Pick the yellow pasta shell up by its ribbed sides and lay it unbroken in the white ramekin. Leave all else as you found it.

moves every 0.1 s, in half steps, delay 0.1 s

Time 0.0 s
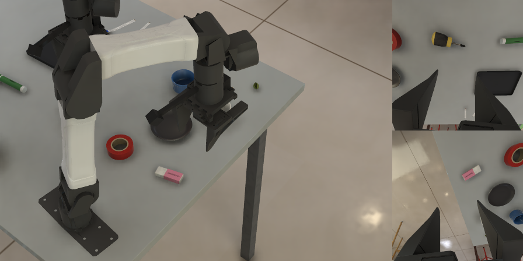C549 R498756468500600500431500572075 L425765530501600499430501572075

hold
R504500514501504498500
R508502534501512496460
R515504564502522491460
R524508593502530489475
R531512610503536487500
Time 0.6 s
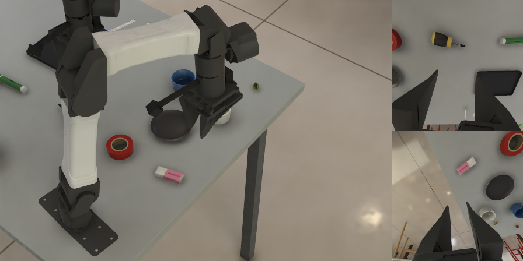C549 R500757476503600501437501578035 L425765530501600499430501572075

R533518614505540486500
R533522617505540486500
R534528618505540486500
R534532615505540486500
R533536611505540486500
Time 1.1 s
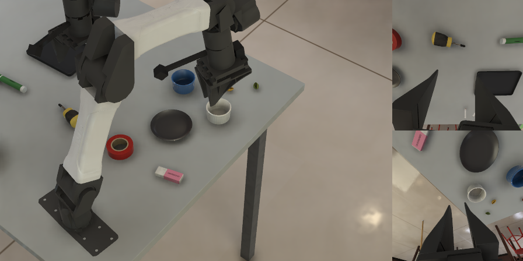C549 R507762503515599502464503593028 L425765530501600499430501572075

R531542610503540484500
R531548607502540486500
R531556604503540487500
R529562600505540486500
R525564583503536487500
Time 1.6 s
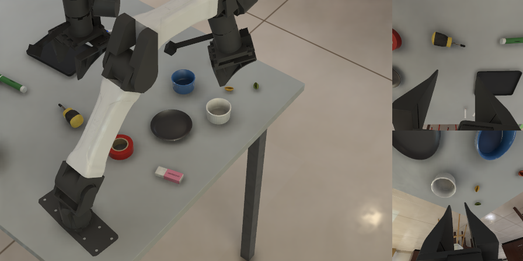C549 R515772528526597499496502600028 L425765530501600499430501572075

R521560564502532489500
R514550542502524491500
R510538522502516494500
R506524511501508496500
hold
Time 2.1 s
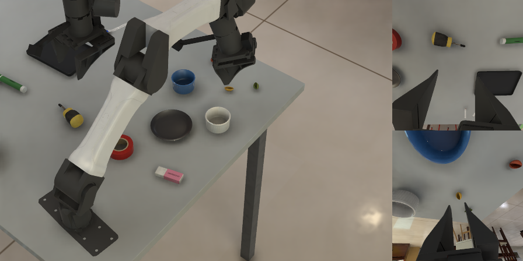C549 R518783539532595495516500599028 L425765530501600499430501572075

hold
hold
R504518501
R507530504
R509536505
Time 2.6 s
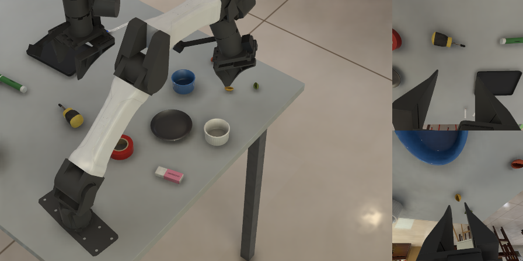C549 R519786539532594495516500599028 L425765530501600499430501572075

R507534504
R506526502
R504518501
hold
hold
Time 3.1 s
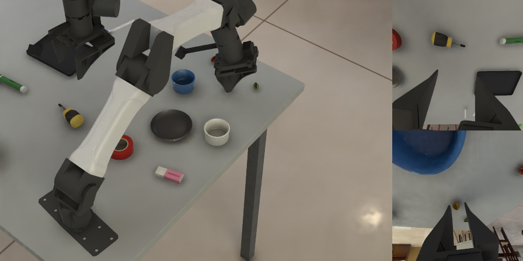C549 R520791540532594495517500599028 L425765530501600499430501572075

hold
R503506497
R503508497
R503506497
R503504497500500500485
hold
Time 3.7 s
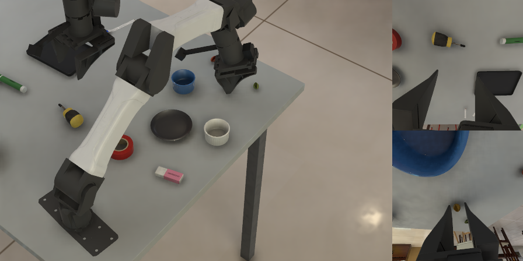C549 R520792540532594495517500599028 L425765530501600499430501572075

R503504497
hold
R503502497
R501492496
R499482492
R496466478498500499500
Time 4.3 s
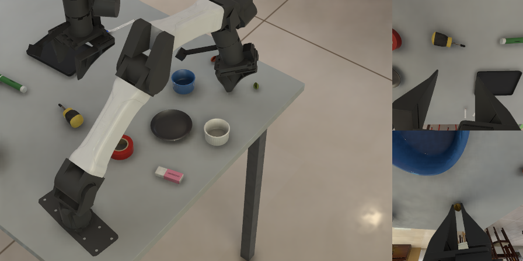C549 R520791539532595495517500599014 L425765530501600499430501572075

R492454461
R483452437
R481456419
R479466409
R478474404
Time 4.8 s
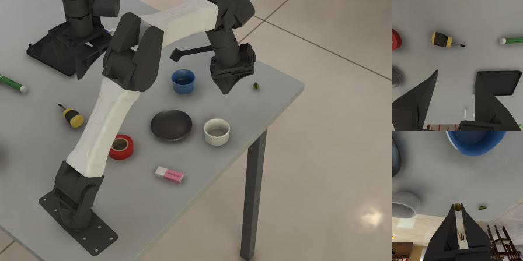C549 R517782527533594494517500598014 L425765530501600499430501572075

R477482402
R478486404
R482494415
R486500431
R491504452
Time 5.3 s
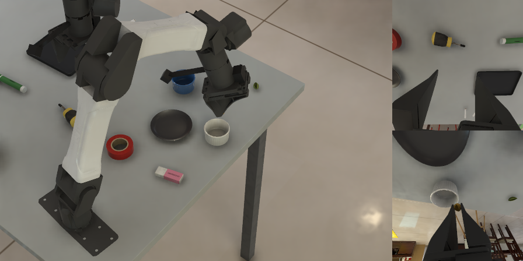C549 R512779506533594494517500598014 L425765530501600499430501572075

R494504471
R496504486
hold
hold
hold
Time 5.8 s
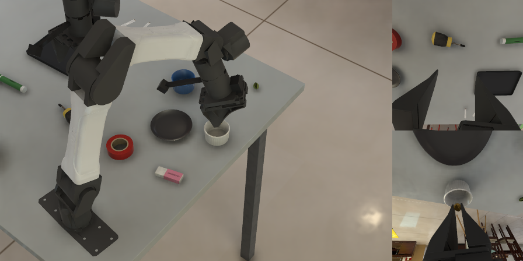C549 R511780500533594494518501598014 L425765530501600499430501572075

R502512504
R502526504
R503538505
R503542505
R502538504
R500534503
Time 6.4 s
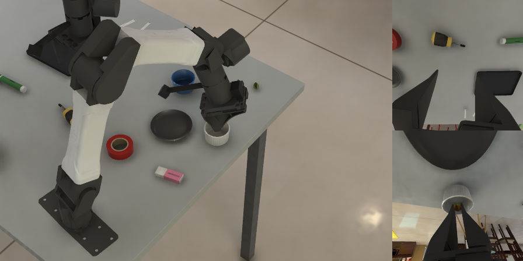C549 R511785501533594494517500598014 L425765530501600499430501572075

R500524500
R499516502
hold
hold
hold
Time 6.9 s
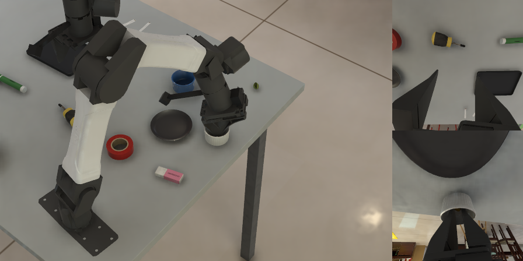C549 R511790501533594494517500598014 L425765530501600499430501572075

R500504503502498501506
hold
hold
hold
R500494500
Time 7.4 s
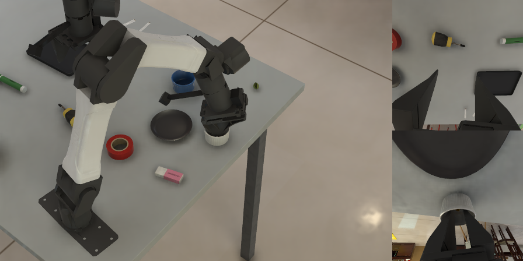C549 R511790501533594494517500599020 L425765530501600499430501572075

R500484500
R500466500
R500444500
R496428499
R490418496
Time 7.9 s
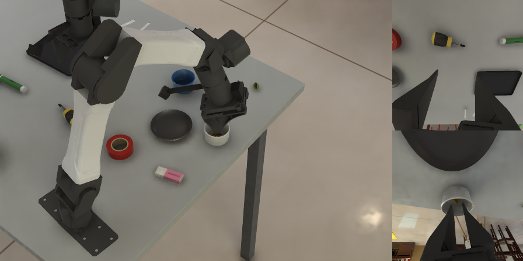C549 R512784501533594494517500599020 L425765530501600499430501572075

R478420486499500502539
R466430475
R460448470
R466468475
R475486483
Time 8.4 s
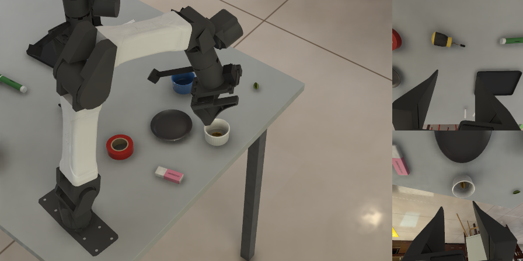C549 R506768497532594494517500599059 L425765530501600499430501572075

hold
hold
hold
hold
hold
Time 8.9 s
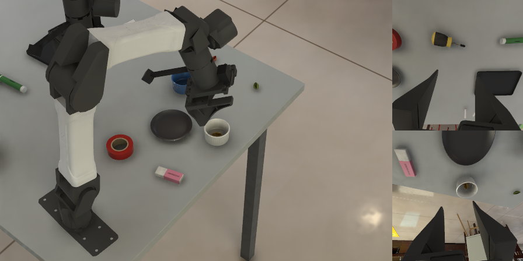C549 R503767495532594494516500599059 L425765530501600499430501572075

hold
hold
hold
hold
hold
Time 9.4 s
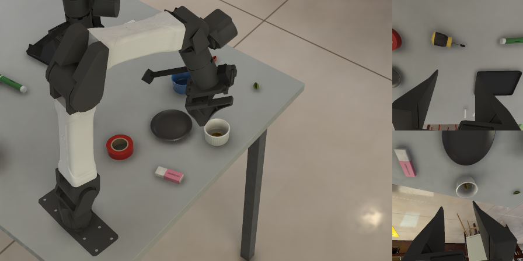C549 R503767495532594494516500599059 L425765530501600499430501572075

done
